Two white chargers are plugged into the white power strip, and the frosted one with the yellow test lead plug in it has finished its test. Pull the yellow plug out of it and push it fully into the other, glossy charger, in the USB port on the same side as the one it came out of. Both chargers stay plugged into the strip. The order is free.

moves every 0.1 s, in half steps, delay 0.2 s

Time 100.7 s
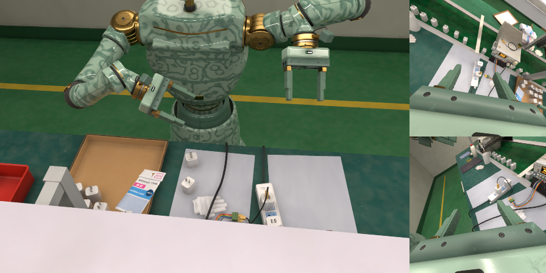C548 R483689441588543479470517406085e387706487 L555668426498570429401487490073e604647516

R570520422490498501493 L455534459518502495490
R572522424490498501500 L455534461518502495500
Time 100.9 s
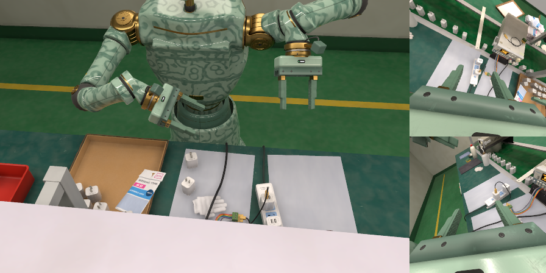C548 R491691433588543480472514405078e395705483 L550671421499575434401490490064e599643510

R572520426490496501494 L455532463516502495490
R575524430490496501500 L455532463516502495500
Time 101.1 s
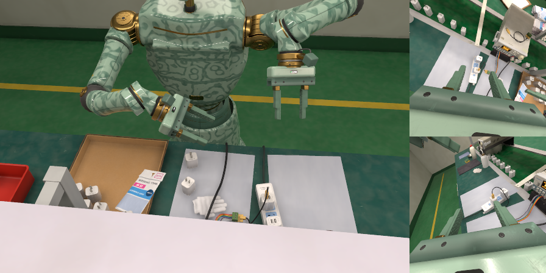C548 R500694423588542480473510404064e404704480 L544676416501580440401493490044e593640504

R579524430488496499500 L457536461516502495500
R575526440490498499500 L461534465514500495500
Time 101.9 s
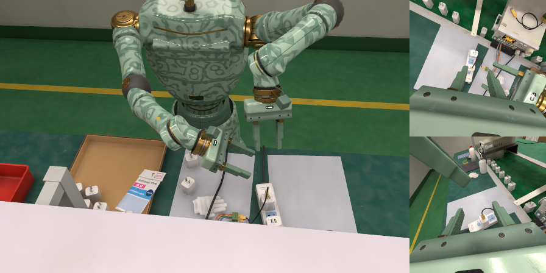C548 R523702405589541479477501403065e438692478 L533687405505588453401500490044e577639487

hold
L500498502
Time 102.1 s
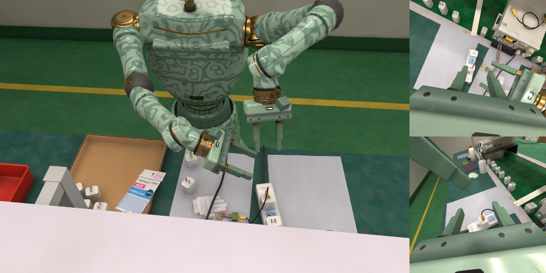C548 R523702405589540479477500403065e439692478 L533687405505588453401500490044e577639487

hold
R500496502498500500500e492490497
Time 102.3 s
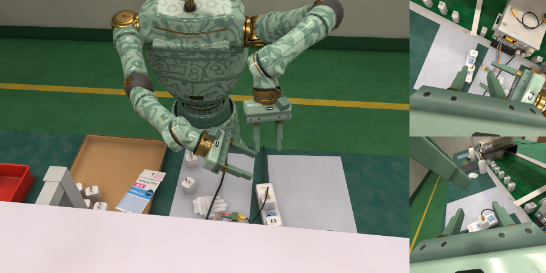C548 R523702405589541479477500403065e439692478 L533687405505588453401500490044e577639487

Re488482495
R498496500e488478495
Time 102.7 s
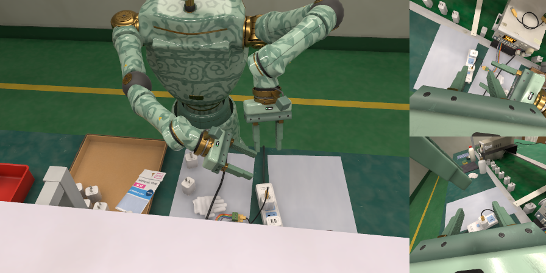C548 R523702405589541479477500403065e437689478 L533687405505588453401500490044e577639487

R500496500e494478500
R500496500e496478500
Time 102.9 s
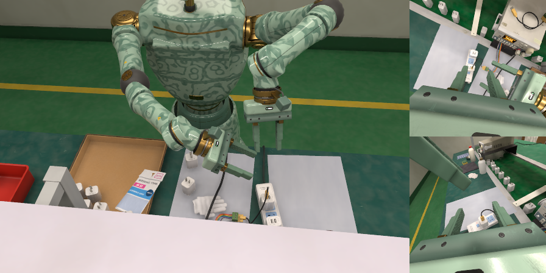C548 R523702405589541479477500403065e436687478 L533687405505588453401500490044e577639487

Re496480500
hold
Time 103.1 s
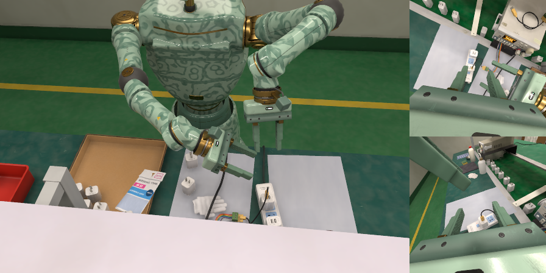C548 R523702405589541479477500403065e436684477 L533687405505588453401500490044e577639487

hold
R500496502
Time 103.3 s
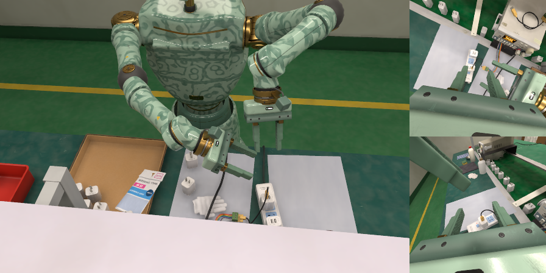C548 R523702405589541479477500403065e435683477 L533687405505588453401500490044e577640487

R500496502498500500500
hold
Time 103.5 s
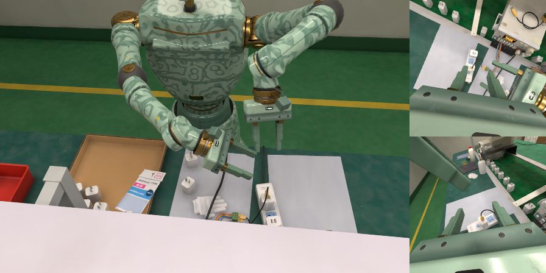C548 R523702405589541479477501403065e435683477 L533687405505588453401500490044e577639487

R500504500 L500504500
R500516500502500500500e494518494 L498516498e490496503
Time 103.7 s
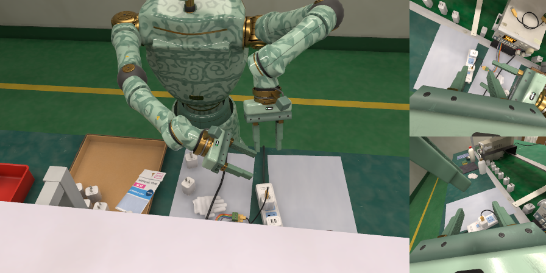C548 R523702405589541479477500403065e435683477 L533687405505588453401500490044e577639487

R500532500e483536485 L498532498502500500500e484500505
R498546496e474550478 L498544498e486510503
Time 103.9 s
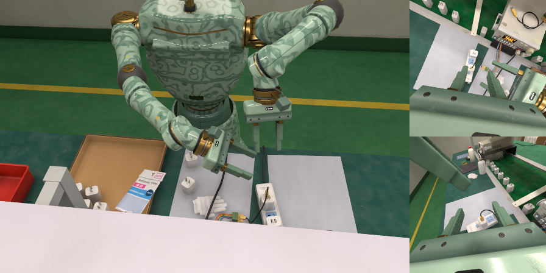C548 R523703405589541479477500403065e435684477 L533689405505588453401500490044e576639487

R498552496e472558476 L500554498e490520501
R500554500e472558476 L500556500e492524499
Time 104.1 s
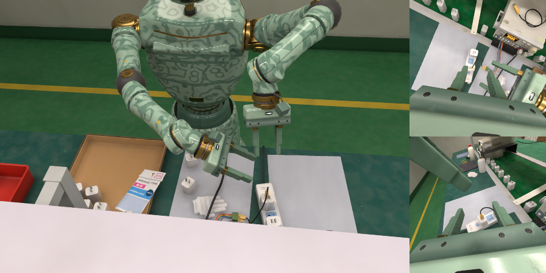C548 R522710404589541479477501403065e432689475 L533695404505588453401500490044e575640488

R500546500e474550478 L500546502e494526498
R500540500e476546478 L500540502e498528498
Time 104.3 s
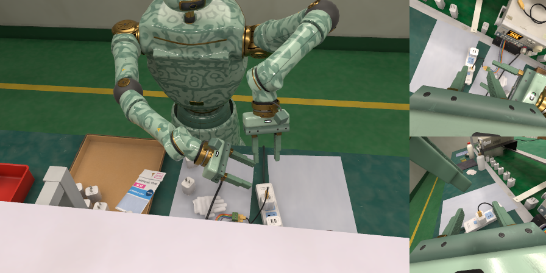C548 R522715404589541479477501403065e429696472 L533700404505588453401500490044e574643487

R500538500e476546478 L500540502e498530498
R500542502e476548478 L500542502502500498500e498530496
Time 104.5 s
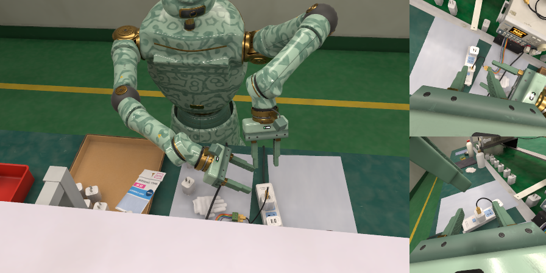C548 R522719404589541479477501403065e427701470 L533704404505588453401500490044e574646487

R500540502e478546478 L500540502e498530498
R500538502e480546480 L500538502500500500500e498530500
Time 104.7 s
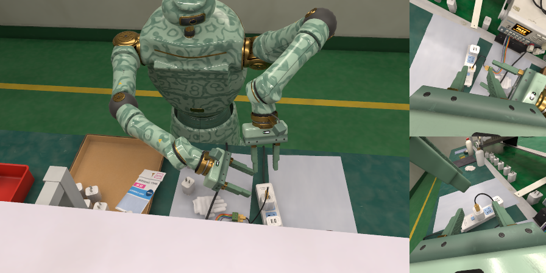C548 R523724404589541479477501403065e424706467 L533709404505588453401500490044e573649487

R500538502e480544480 L500538504e500530502
R500536502e480542480 L500538504e500530502
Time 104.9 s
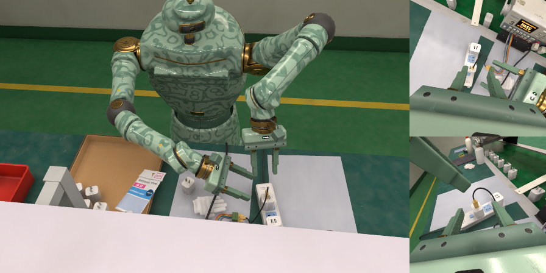C548 R523728404589541479477501403065e422711465 L533713404505588454401500490044e573652487

R500534504e480542480 L500534504e500530502
R500524504e480536480 L500524504e502530504
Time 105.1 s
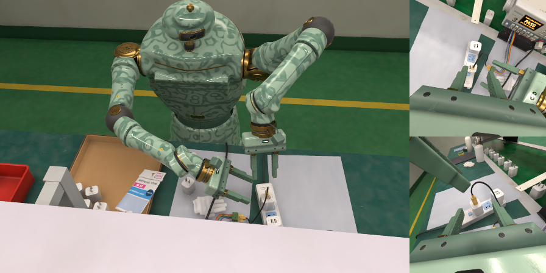C548 R523732404589541479477501403065e420715463 L533718404505588453401500490044e573655487

R500512504498500500500e485526485 L500512506498500500500e502522506
R500500504e494510494 L500500506
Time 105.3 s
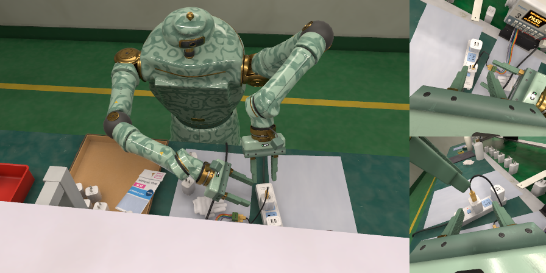C548 R523736404589541479477501403065e418719461 L533721405505588453401500490044e573659487

R500494506e498502500
hold
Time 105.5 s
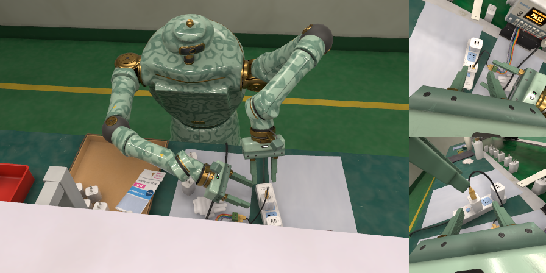C548 R523736404589541479477500403065e417720460 L533721405504588452401500490044e574660488

R500504500
hold
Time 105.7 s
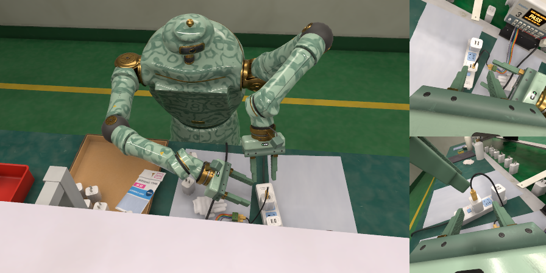C548 R523735405589540479477500403065e417720460 L533720406504588452401499490044e574660488

R508504501500498500500 L502504500
R522514500500494500500 L510518497498500498500e515516489
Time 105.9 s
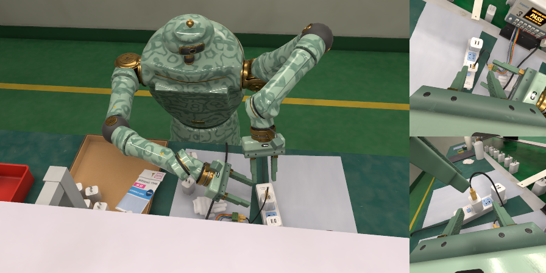C548 R523735405589540479477500403065e417720460 L533721405504588453401500490044e574660488

R538526497500490500497 L513536493498500498496e527528482
R548532498502486500500 L511544491e526534476
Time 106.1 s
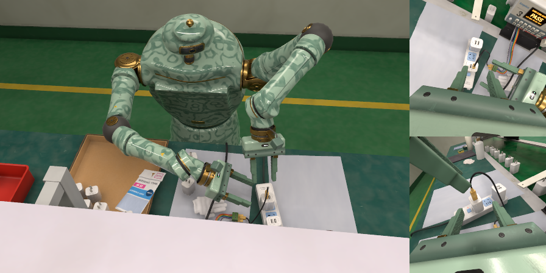C548 R525737405589540481479500402065e420721460 L534722405505588452401500490044e575661487

R550530500502486498500 L507544491498500500496e522534474
R544528500500488498500 L503538490e518534474
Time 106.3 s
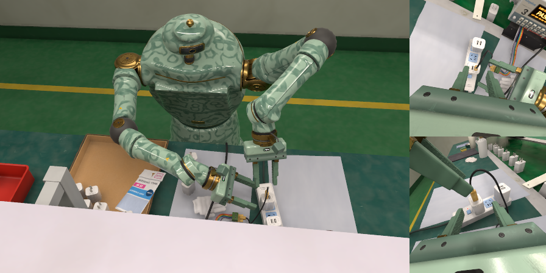C548 R530740404590541486484500401065e427724461 L535727404505588452401500490040e578664485

R536522501500492498500 L501532492498500498500e514530477
R526516502500494500494 L500524496e511524483
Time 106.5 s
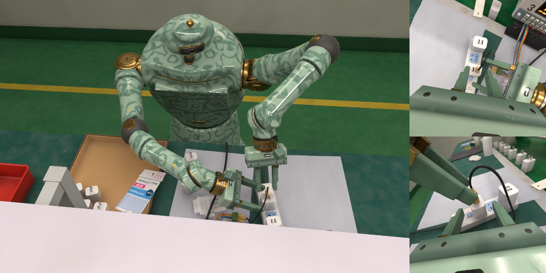C548 R534743404591540490489501401062e435726462 L536732403505587451401501490036e580668482

R516508503 L500512498e507514489
hold
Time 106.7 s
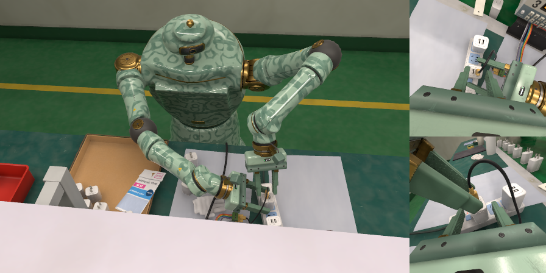C548 R537745404591540492491501400056e441726464 L536735402506587451401501490036e581670480

hold
L500500502
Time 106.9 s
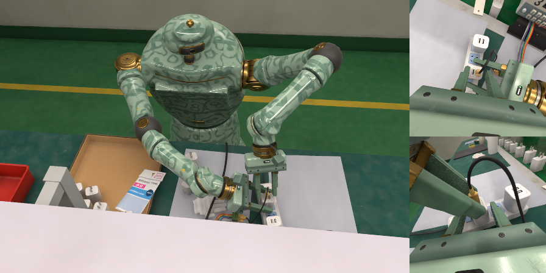C548 R538745404591540492491501400056e443726464 L536735402506587451401501490036e581671480

R500500500500500500460
R500498502500500500460
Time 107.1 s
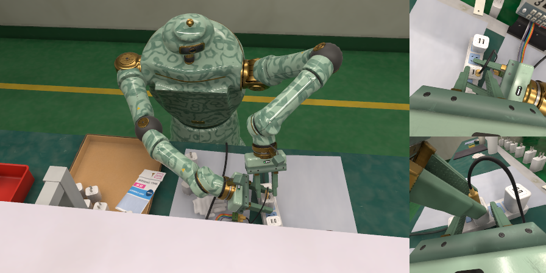C548 R538746404591540492491501400041e442726464 L536736402506587451401501490036e581671480

R500498502500500500490
R500498502500500500490
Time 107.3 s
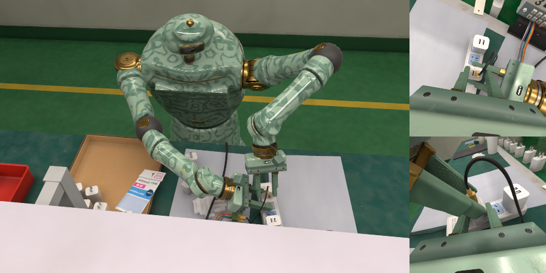C548 R538746404591540492491501400035e443726464 L536736402506587451401501490036e581671480

R500498502500500500490
hold
hold
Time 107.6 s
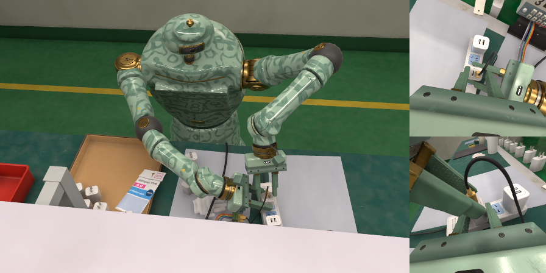C548 R538746404591540492491501400035e443726464 L536736402506587451401501490036e581671480

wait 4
R500496502 L500496502
hold
hold
hold
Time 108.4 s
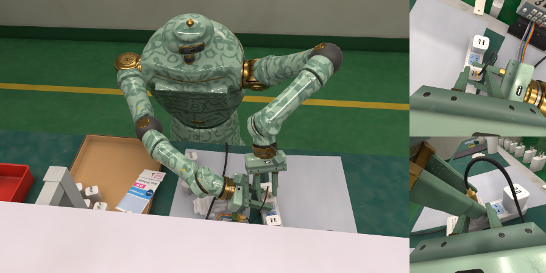C548 R538746404591540492491501400035e443726464 L536735402506587451401501490036e581671480

L500498504500500500484
L500498506500500500464e510510499
Le510510499
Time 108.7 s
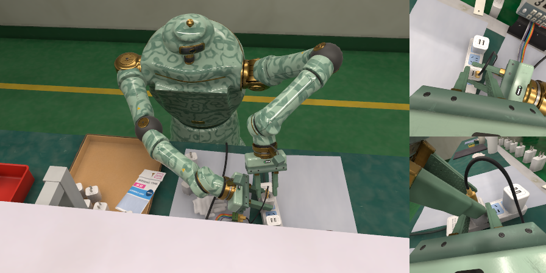C548 R538746404591540492491501400035e443726464 L536735402506587451401501490036e581671480

hold
R498496502
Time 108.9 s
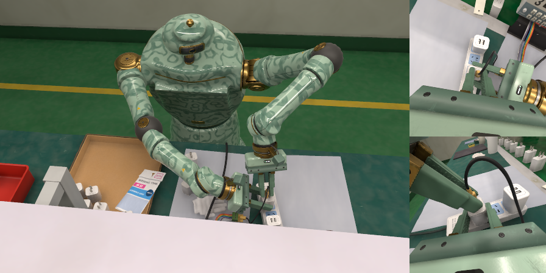C548 R538746404591540492491501400035e442726464 L536735402506587451401501490008e582672480

hold
hold
